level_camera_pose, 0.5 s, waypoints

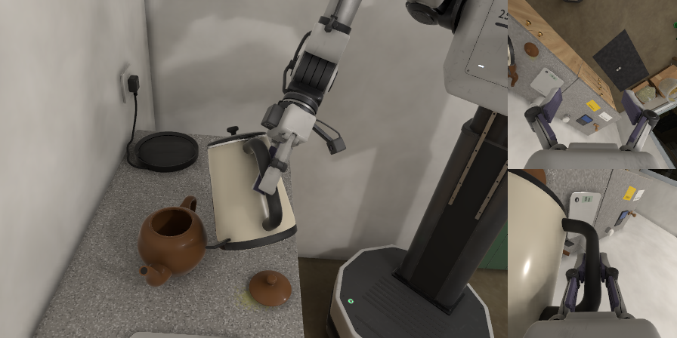R 49 412 512, -36 61 -71, 28 -65 -70, 22. L 350 211 228, 0 100 0, 69 0 -73, 96. Camera 1477, 4 60 80, 100 -7 0
R512603378464561429528435430022 L588553307500600500569500427096

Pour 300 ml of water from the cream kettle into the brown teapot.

R496594358472540413520414454000
